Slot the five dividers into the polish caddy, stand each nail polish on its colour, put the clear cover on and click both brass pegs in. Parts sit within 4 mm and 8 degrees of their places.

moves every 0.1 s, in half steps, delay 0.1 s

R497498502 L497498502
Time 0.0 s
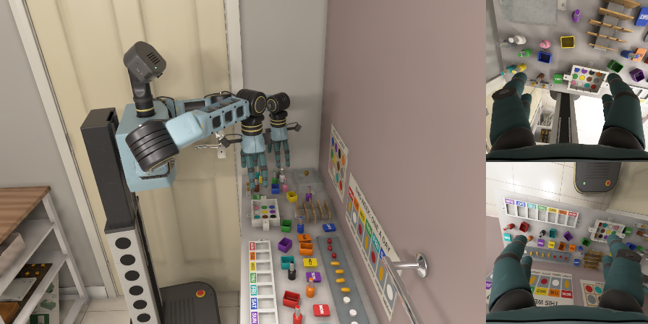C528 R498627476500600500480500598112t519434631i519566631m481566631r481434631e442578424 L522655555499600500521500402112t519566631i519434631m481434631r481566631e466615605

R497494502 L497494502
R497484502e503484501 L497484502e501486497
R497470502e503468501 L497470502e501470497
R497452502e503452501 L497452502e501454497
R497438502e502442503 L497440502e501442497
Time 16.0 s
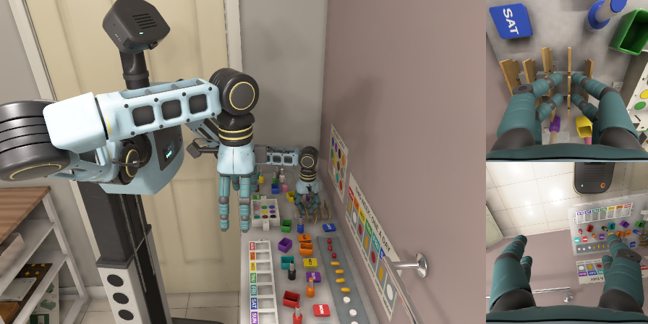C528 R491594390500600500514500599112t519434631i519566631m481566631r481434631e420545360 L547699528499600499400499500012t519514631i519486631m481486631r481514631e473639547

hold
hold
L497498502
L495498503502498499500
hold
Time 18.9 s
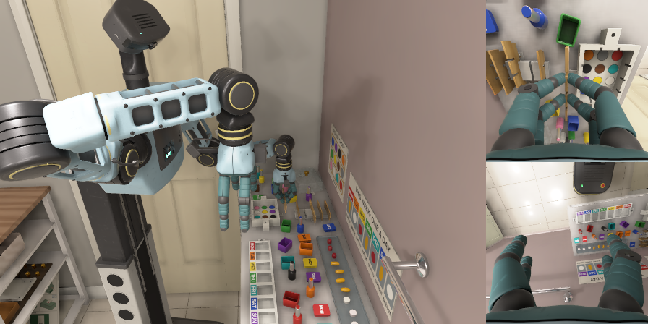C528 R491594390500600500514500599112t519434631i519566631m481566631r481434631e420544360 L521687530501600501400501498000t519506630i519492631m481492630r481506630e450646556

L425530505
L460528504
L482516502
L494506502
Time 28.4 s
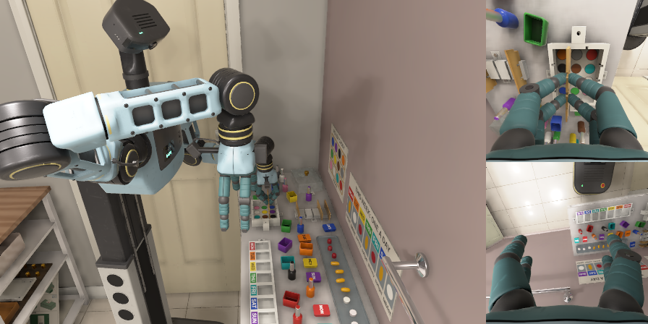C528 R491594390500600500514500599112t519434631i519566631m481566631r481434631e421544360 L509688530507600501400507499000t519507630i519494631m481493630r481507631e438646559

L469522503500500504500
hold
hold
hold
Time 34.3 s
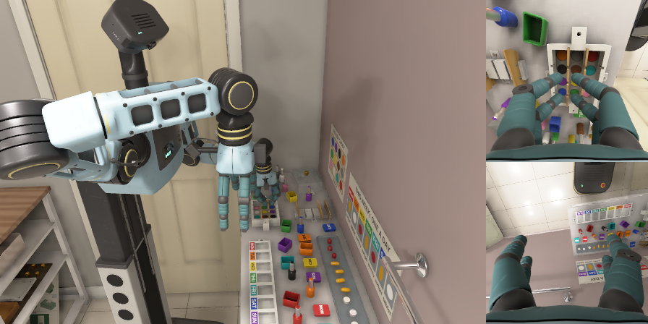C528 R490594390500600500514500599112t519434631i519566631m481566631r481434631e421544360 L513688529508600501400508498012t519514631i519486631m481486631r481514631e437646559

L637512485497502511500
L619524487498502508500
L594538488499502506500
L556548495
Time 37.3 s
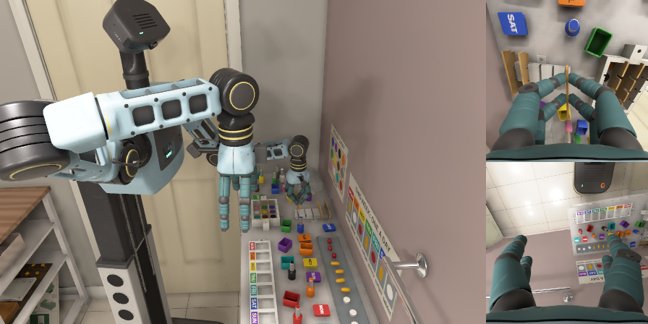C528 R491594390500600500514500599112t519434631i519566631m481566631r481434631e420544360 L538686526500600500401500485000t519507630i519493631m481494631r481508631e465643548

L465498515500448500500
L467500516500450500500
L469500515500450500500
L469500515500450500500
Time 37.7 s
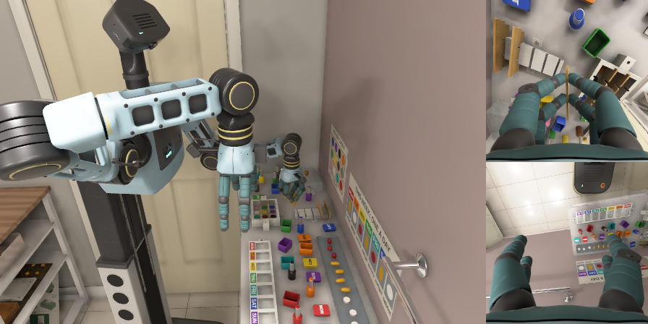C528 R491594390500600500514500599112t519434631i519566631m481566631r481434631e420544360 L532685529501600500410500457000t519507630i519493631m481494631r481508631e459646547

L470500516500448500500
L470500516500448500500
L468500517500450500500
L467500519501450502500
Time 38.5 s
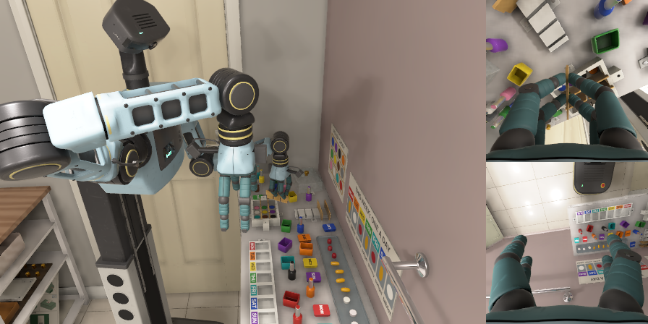C528 R491594390500600500514500599112t519434631i519566631m481566631r481434631e421544360 L521685535501600500452500412000t519507630i519493631m481494631r481508631e447650540

L462502519500448500500
L461504520500448500500
L459508521500450500500
L463514521500456500500
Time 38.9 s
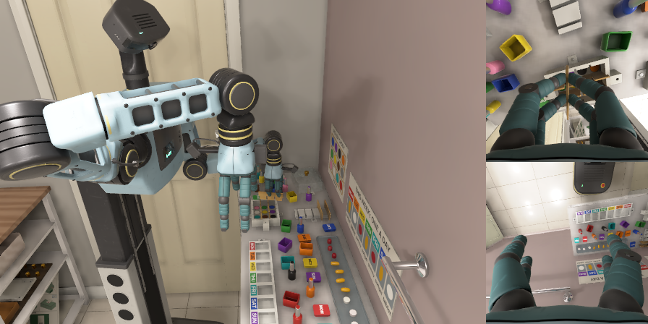C528 R491594390500600500514500599112t519434631i519566631m481566631r481434631e421544360 L516686537501600500476500403000t519507630i519493631m481494631r481508631e442651537

L474520514500464500500
L485520510501476502500
hold
hold
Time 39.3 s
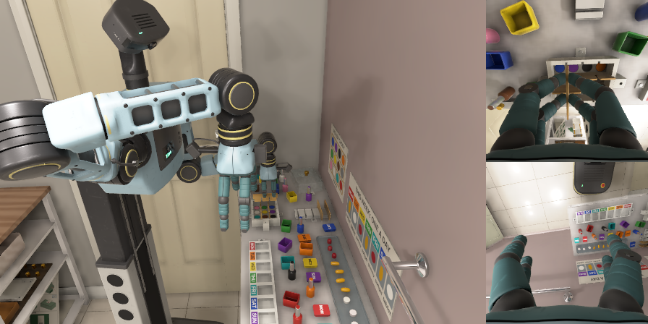C528 R491594390500600500514500599112t519434631i519566631m481566631r481434631e421544360 L511688540501600500499500400000t519507630i519493631m481494631r481508631e437651534

hold
hold
hold
hold
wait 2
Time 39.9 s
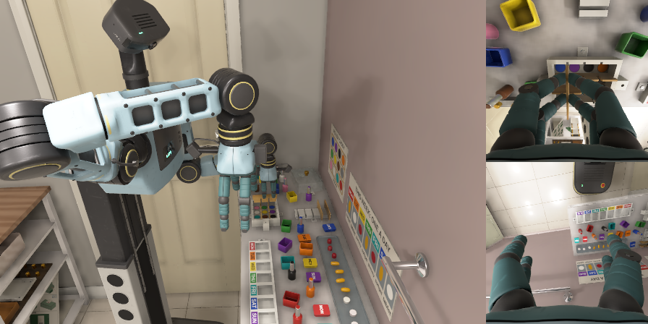C528 R491594390500600500514500599112t519434631i519566631m481566631r481434631e421544360 L511689540500600500500500400000t519507630i519493631m481494631r481508631e437651534

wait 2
L494506502
L494514502500502500500
L494526502
L496534500
L498534501499502498500
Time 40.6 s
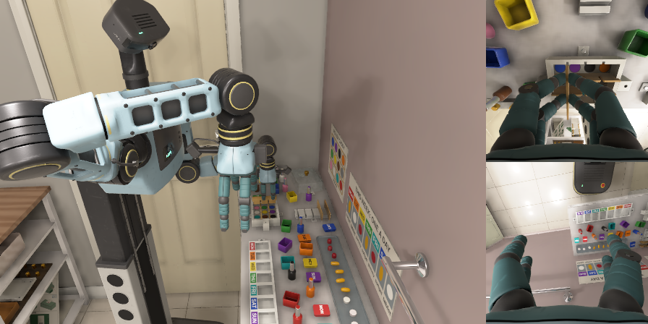C528 R491594390500600500514500599112t519434631i519566631m481566631r481434631e421544360 L511692540500600501500501400000t519507630i519493631m481494631r481508631e436651534

L498532501
L498520501
L498510501500500500500
hold
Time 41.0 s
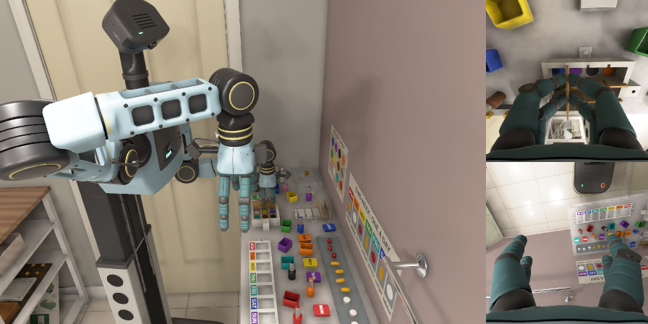C528 R491594390500600500514500599112t519434631i519566631m481566631r481434631e421544360 L510697540501600500499500400000t519507630i519493631m481494631r481508630e435651534

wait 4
L499500503
hold
hold
L499508503
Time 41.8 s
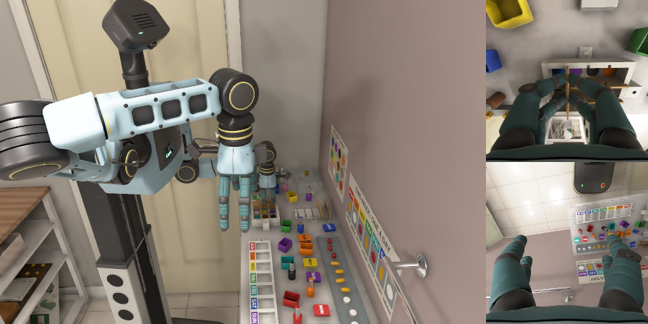C528 R491594390500600500514500599112t519434631i519566631m481566631r481434631e421544360 L511697540500600500499500400000t519507630i519493631m481494631r481508630e435651534

L500514500
L500514500
hold
hold
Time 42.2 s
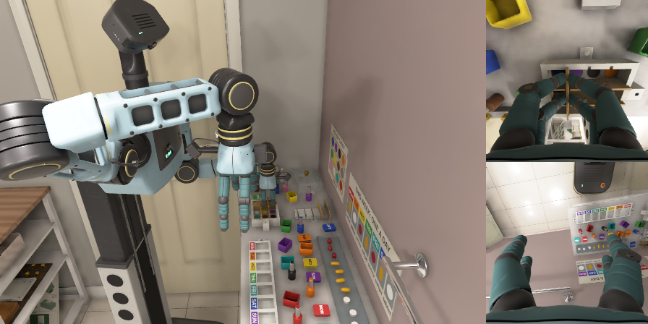C528 R491594390500600500514500599112t519434631i519566631m481566631r481434631e421544360 L511699540500600500499500400000t518507630i519493631m481494631r481508630e435651534

L499500503
hold
hold
Lt500493497i500511495m500512495r500488495
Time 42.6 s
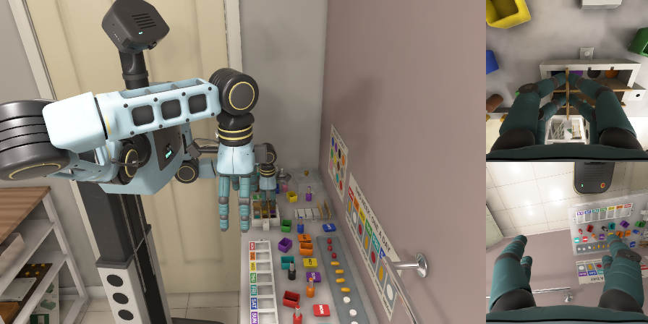C528 R491594390500600500514500599112t519434631i519566631m481566631r481434631e421544360 L511699540500600500499500400000t518507630i519493631m481494631r481508630e435651534

Lt500499500i500499500m500501500r500501500
Lt500502500i500498500m500498500r500502500
Lt500504500i500496500m500496500r500504500
Lt500506500i500495500m500493500r500505500
Lm500493499r500505500
Lm500496500r500502500
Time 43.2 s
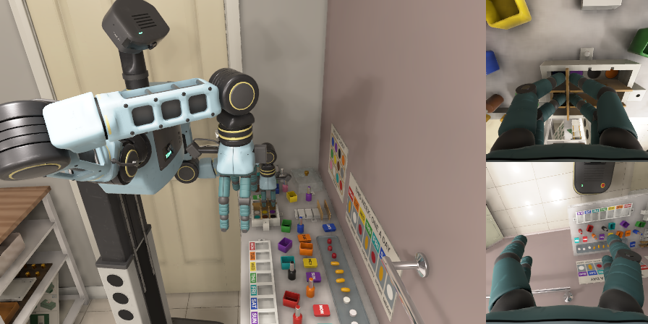C528 R491594390500600500514500599112t519434631i519566631m481566631r481434631e421544360 L511699540500600500499500400006t518511631i519489631m481490631r481512631e435651534

hold
L498488501
L498470501
L508458497500510500500
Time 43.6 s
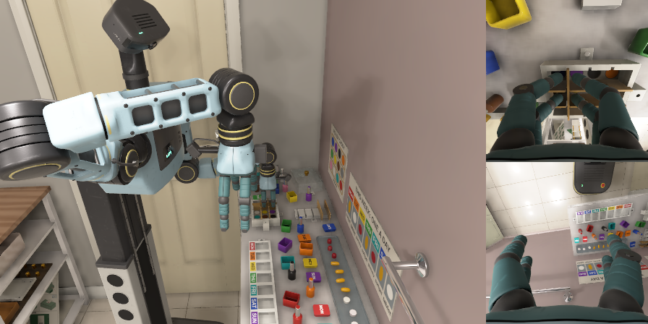C528 R491594390500600500514500599112t519434631i519566631m481566631r481434631e421544360 L511699540500600500499500400012t518514631i519486631m481486631r481514631e435651534

L526458493502524499500
L545468488503538498500
L555482486503546498500
L557492485502548496500
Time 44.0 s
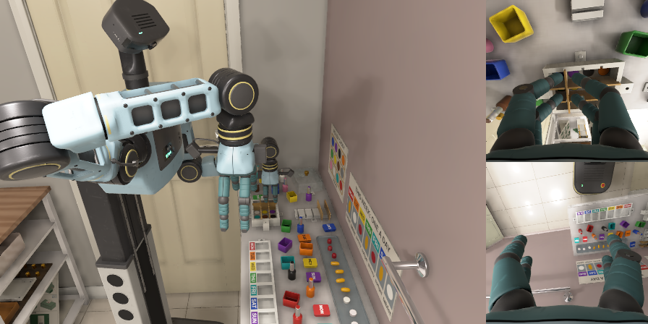C528 R491594390500600500514500599112t519434631i519566631m481566631r481434631e421544360 L516692538501600501485502401012t518514631i519486631m481486631r481514631e441651536

L557498485502548496500
L554498485504548495500
L553498486504548495500
L549500488504548495500
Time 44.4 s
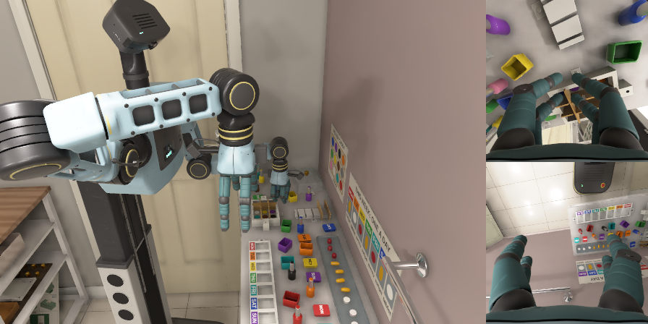C528 R491594390500600500514500599112t519434631i519566631m481566631r481434631e421544360 L524692536503600502461503408012t518514631i519486631m481486631r481514631e448650539

L549500488502550496500
L549500488502550496500
L548498486502548496500
L549498488502548496500
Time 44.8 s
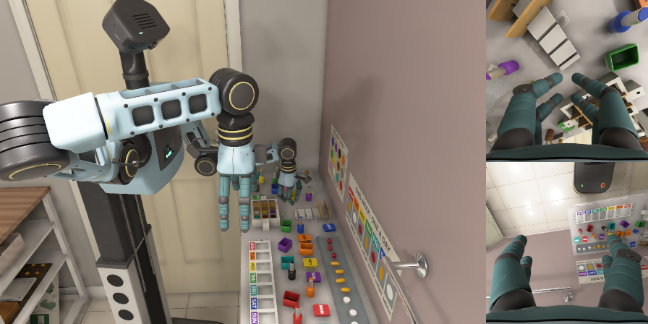C528 R491594390500600500514500599112t519434631i519566631m481566631r481434631e420544360 L533692534506600503437506423012t518514631i519486631m481486631r481514631e455648542

L548500486502548496500
L549500488502548496500
L549500488504548495500
L551500487504548495500
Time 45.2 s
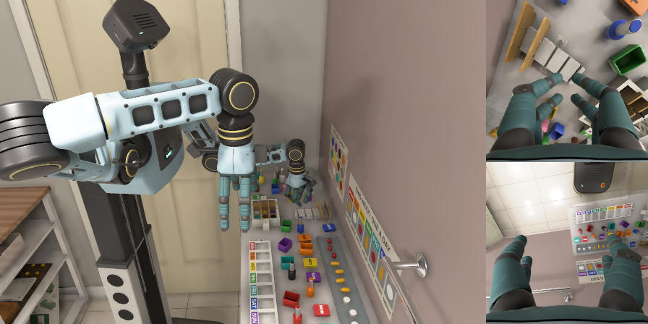C528 R491594390500600500514500599112t519434631i519566631m481566631r481434631e420544360 L542692531508600503418509444012t518514631i519486631m481486631r481514631e462645543

L551500487502548496500
L553498486502548496500
L555498486502550496500
L557506485501548494500
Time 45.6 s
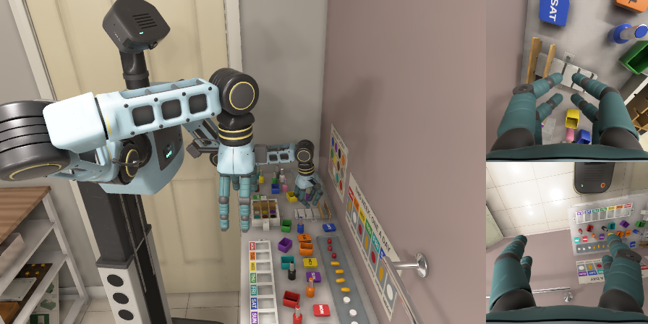C528 R491594390500600500514500599112t519434631i519566631m481566631r481434631e420545360 L551692529511599502406511469012t518514631i519486631m481486631r481514631e470641544

L555516486501546494500
L543528489502536496500
L526536496502522496500
L509534499501510497500
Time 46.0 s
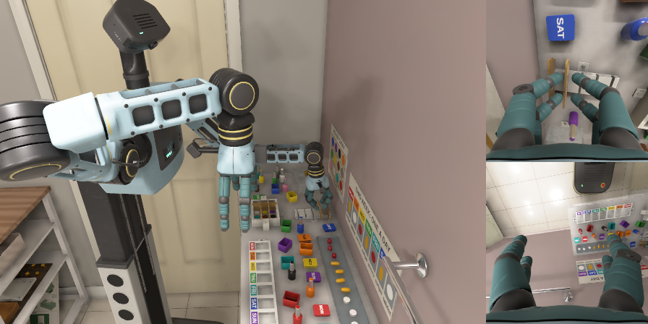C528 R491594390500600500514500599112t519434631i519566631m481566631r481434631e420545360 L560694526513599500401513495012t518514631i519486631m481486631r481514631e478636542

hold
hold
hold
L498500501
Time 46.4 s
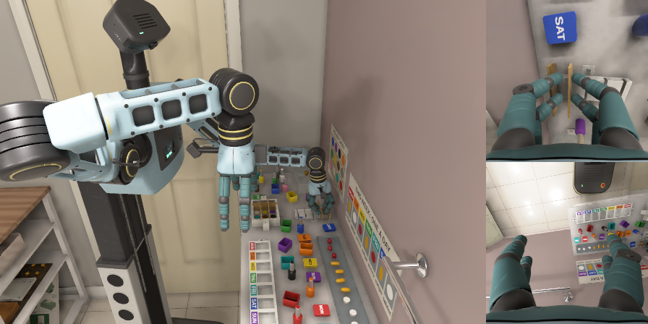C528 R491594390500600500514500599112t519434631i519566631m481566631r481434631e420545359 L562699526514599500401514499012t518514631i519486631m481486631r481514631e479636541

hold
hold
L498498501499500503500
L497498499500500507500
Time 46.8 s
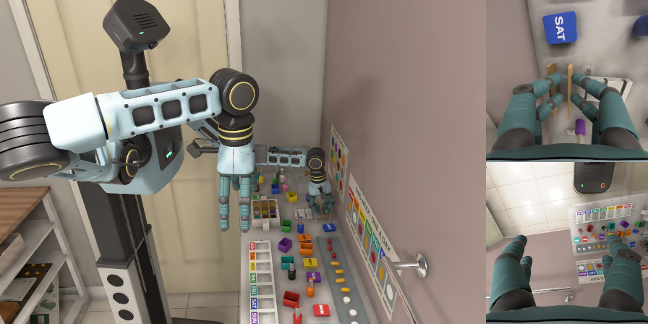C528 R491594390500600500514500599112t519434631i519566631m481566631r481434631e420545360 L562699526514599500401514499012t518514631i519486631m481486631r481514631e479636541

L497498499500500514500
L497500499499500522500
L500498500501500521500
L500498500501500516500
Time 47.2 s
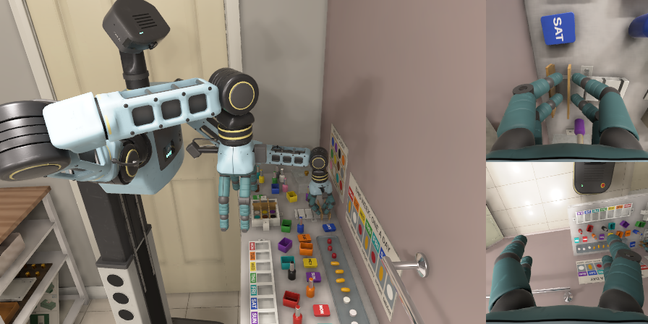C528 R491594390500600500514500599112t519434631i519566631m481566631r481434631e420545360 L561699525507600500400507499012t518514631i519486631m481486631r481514631e483633540

hold
L496498500
hold
hold
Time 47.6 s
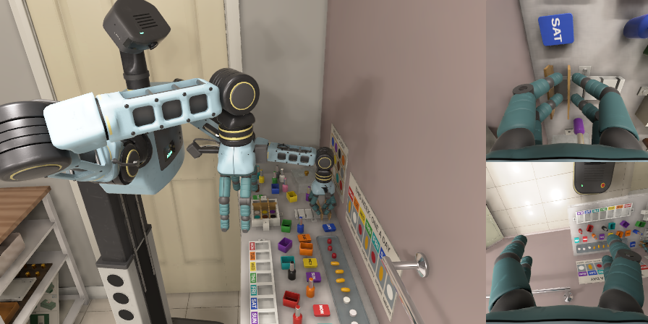C528 R491594390500600500514500599112t519434631i519566631m481566631r481434631e420545359 L561699525500600500400500500012t518514631i519486631m481486631r481514631e487629537

hold
hold
Lt500495500i500505500m500506500r500496500
hold
Lt500495500i500505500m500506500r500496500
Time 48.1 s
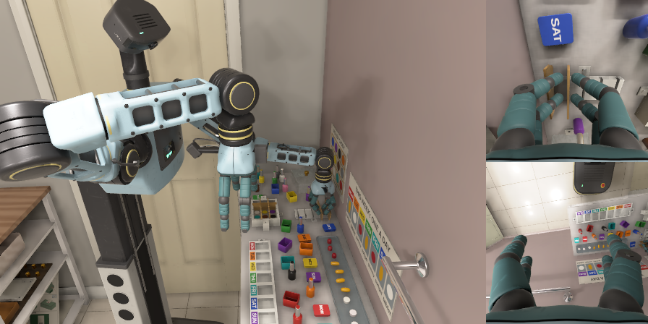C528 R491594390500600500514500599112t519434631i519566631m481566631r481434631e420545359 L561699525500600500400500500008t518512631i519488631m481488631r481513631e487629537

Lt500495500i500505500m500506500r500495500
Lt500495500i500505500m500505500
Lt500499500i500501500m500502500r500499500
Lt500494497i500510495m500510495r500491496
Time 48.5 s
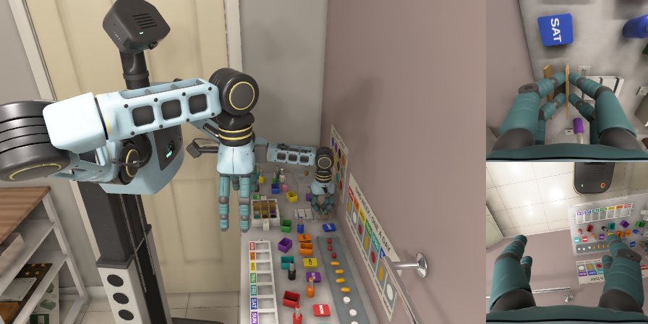C528 R491594390500600500514500599112t519434631i519566631m481566631r481434631e420545359 L561699525500600500400500500001t518508632i519492632m481492632r481509632e487629537

Lt500488493i500518490m500519489r500483491
Lt500484491i500524486m500524485r500477487
hold
L498488501i500522487
L498472501
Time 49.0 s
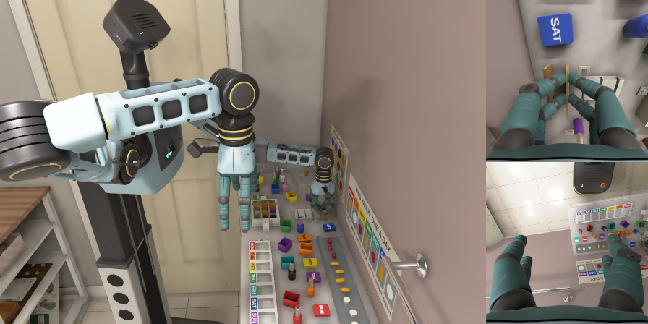C528 R491594390500600500514500599112t519434631i519566631m481566631r481434631e420545360 L561699525500600500400500500000t518507630i519493631m481494631r481508631e487629537

L497452502
L497434502
L487432501500492500500
L471442502498478501500
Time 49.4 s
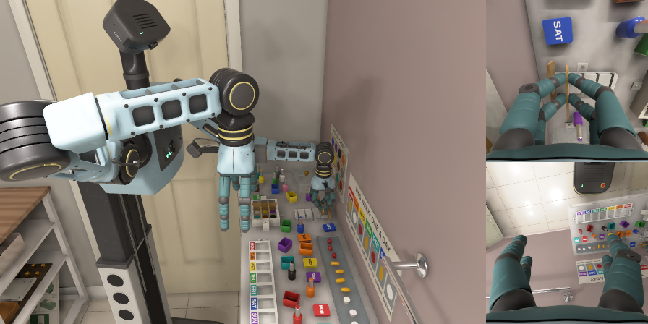C528 R491594390500600500514500599112t519434631i519566631m481566631r481434631e420545359 L561693525501600500400501499000t518507630i519493631m481494631r481508631e486630539

L455462504498464501500
L445480506499456503500
L442492506501452502500
L442498506501452502500
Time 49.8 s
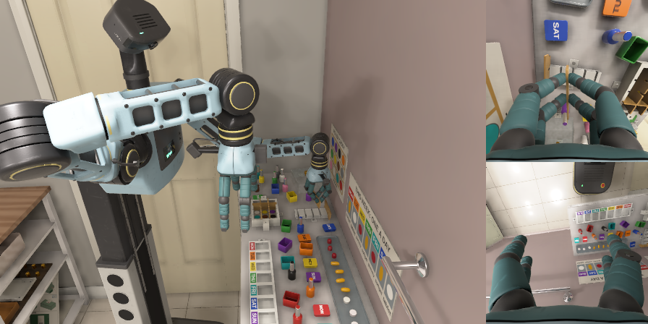C528 R491594390500600500514500599112t519434631i519566631m481566631r481434631e420545359 L556685526501600500401501483000t518507630i519493631m481494631r481508631e481634541

L445500506500452500500
L448502507500452500500e457528506
L449502506500452500500
L450502508501452502500
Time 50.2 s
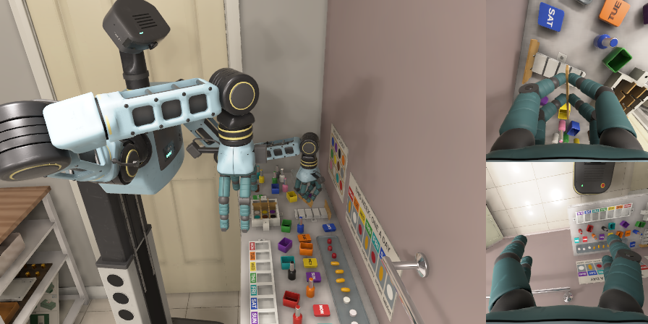C528 R491594390500600500514500599112t519434631i519566631m481566631r481434631e420545360 L547685526501600500410501457000t518507630i519493631m481494631r481508631e472640542

L450502508498452501500
L450500508498454501500
L450500508498454501500
L449500509501454502500
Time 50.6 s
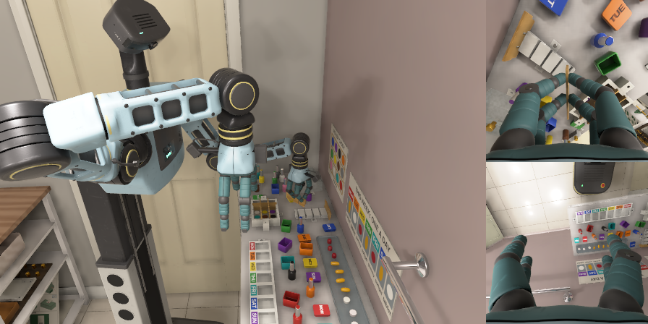C528 R491594390500600500514500599112t519434631i519566631m481566631r481434631e420545360 L539685527500600500425500433000t518507630i519493631m481494631r481508631e465644542

L449502509501452502500
L449502509500452500500
L447502510500452500500
L446502508500452500500
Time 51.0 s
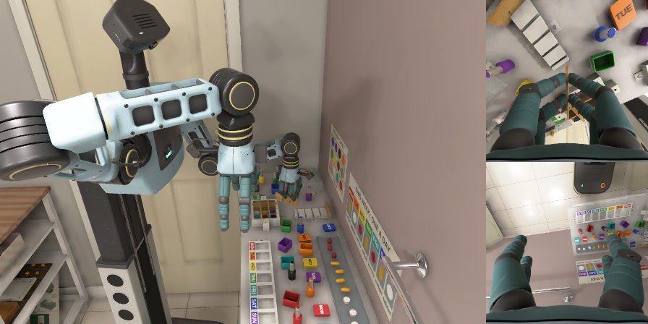C528 R491594390500600500514500599112t519434631i519566631m481566631r481434631e420544360 L531685529500600500446500416000t518507630i519493631m481494631r481508631e457648539

L445502511501452502500
L443500510501452502500
L438502511500454500500
L435506510500454500500
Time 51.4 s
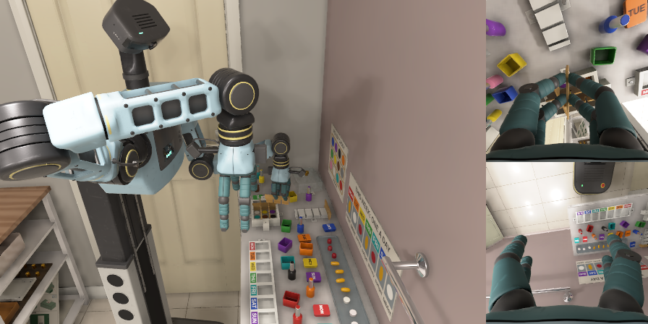C528 R491594390500600500514500599112t519434631i519566631m481566631r481434631e421544360 L522685530500600500472500404000t518507630i519493631m481494631r481508631e448650536

L443514510498458501500
L458522508499468503500
L475524506501478502500
hold
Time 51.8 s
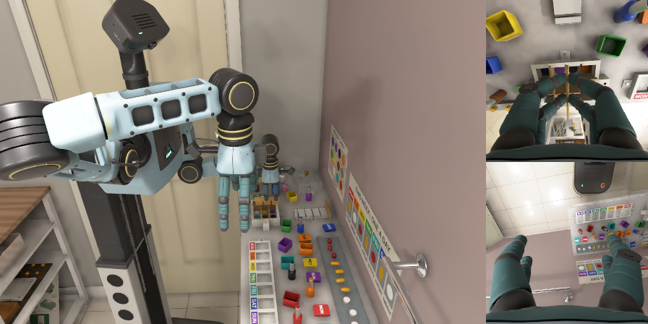C528 R490594390500600500514500599112t519434631i519566631m481566631r481434631e421544360 L512688532500600500497500400000t518507630i519493631m481494631r481508631e438651532

hold
hold
Lt500486493m500522487r500478487
hold
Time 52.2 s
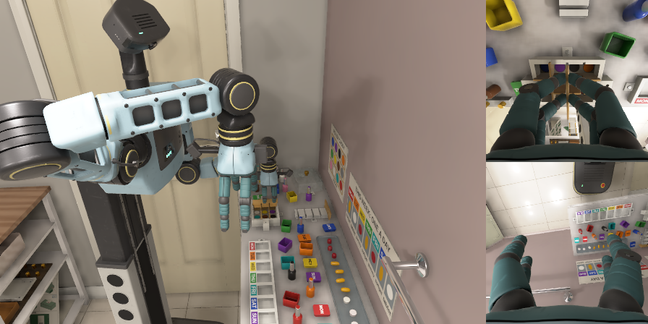C528 R491594390500600500514500599112t519434631i519566631m481566631r481434631e421544360 L511689532500600500501500400000t518507630i519493631m481494631r481508630e437651531

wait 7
L496504500502502499500
L494512502503504501500
L494524502
L497534502
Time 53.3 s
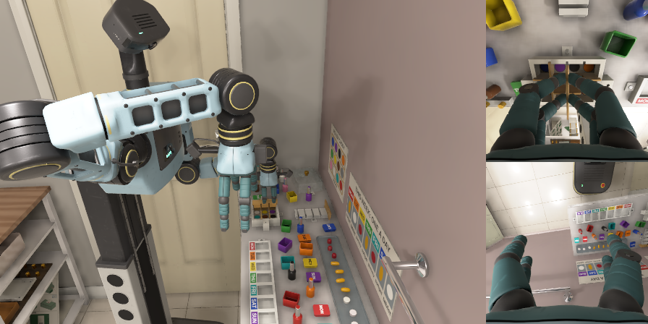C528 R491594390500600500514500599112t519434631i519566631m481566631r481434631e421544360 L511690532500600501500501400000t518507630i519493631m481494631r481508630e436651532

L498536501
L498532501
L498520501
hold
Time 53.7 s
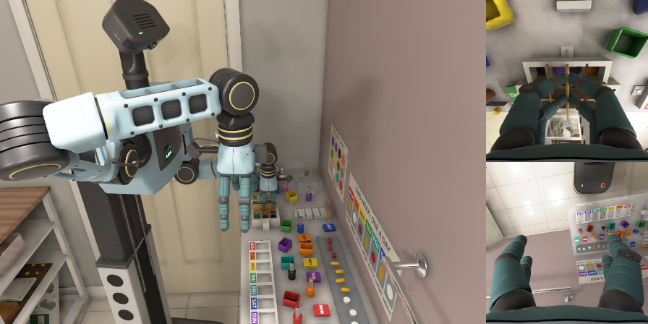C528 R491594390500600500514500599112t519434631i519566631m481566631r481434631e421544360 L511696532499600502499502400000t518507630i519493631m481494631r481508630e435651532

hold
hold
L498508501
L498514501
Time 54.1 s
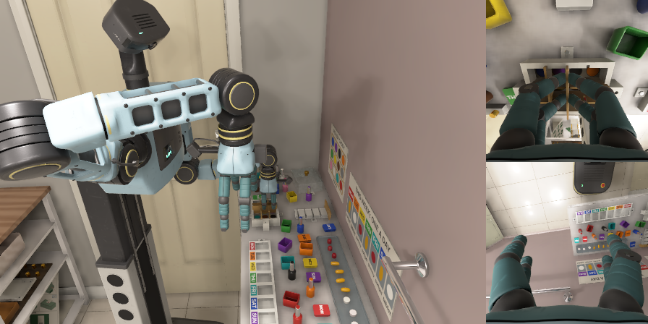C528 R491594390500600500514500599112t519434631i519566631m481566631r481434631e421544360 L511697532499600502499502400000t518507630i519493631m481494631r481508630e435651532

L498514501
hold
hold
hold
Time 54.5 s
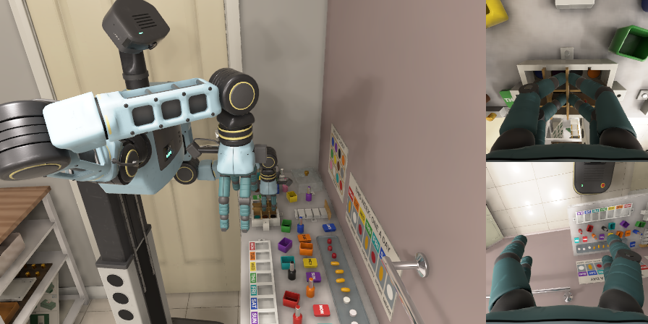C528 R491594390500600500514500599112t519434631i519566631m481566631r481434631e421544360 L511699532499600502499502400000t518507630i519493631m481494631r481508630e435651532

Lt500490495i500517491m500517491r500483491
Lt500496498i500506497m500506497r500494497
Lt500501500i500499500m500499500r500501500
Lt500503500i500497500m500497500r500503500
Lt500505500i500495500m500495500r500505500
Lt500506500i500494500m500493500r500506500
Lt500504500r500503500
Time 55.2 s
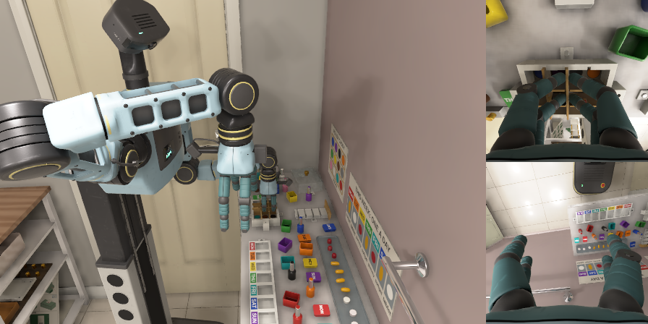C528 R491594390500600500514500599112t519434631i519566631m481566631r481434631e421544360 L511699532499600502499502400004t518510631i519490631m481491631r481511631e435651532

Li500498500m500497500
L499496503
L498480501
L501462502502502499500
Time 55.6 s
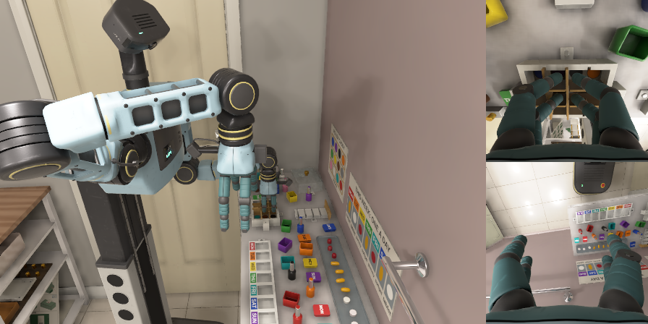C528 R491594390500600500514500599112t519434631i519566631m481566631r481434631e421544360 L511699532499600502499502400012t518514631i519486631m481486631r481514631e435651532

L518454498504514495500
L536458497507528493500e534500524
L553472495509538492500
L560486493509544492500
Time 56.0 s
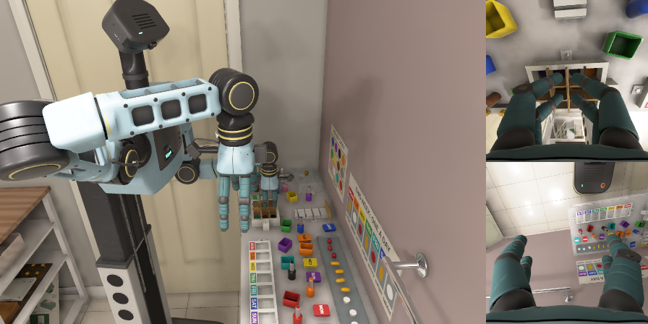C528 R491594390500600500514500599112t519434631i519566631m481566631r481434631e421544360 L513693531502600504493504400012t518514631i519486631m481486631r481514631e437651533

L561494495510546489500
L559496496510546489500
L556498495510546489500
L553498495510546489500
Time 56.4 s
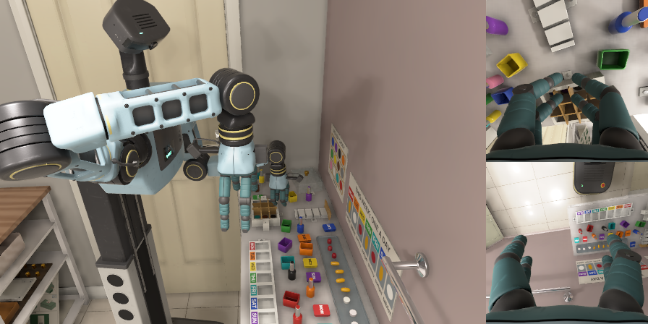C528 R491594390500600500514500599112t519434631i519566631m481566631r481434631e421544360 L524691530508599508468511406012t518514631i519486631m481486631r481514631e445651537

L552498496510546489500
L552498496509546487500
L551498494509546487500
L551498494509544487500
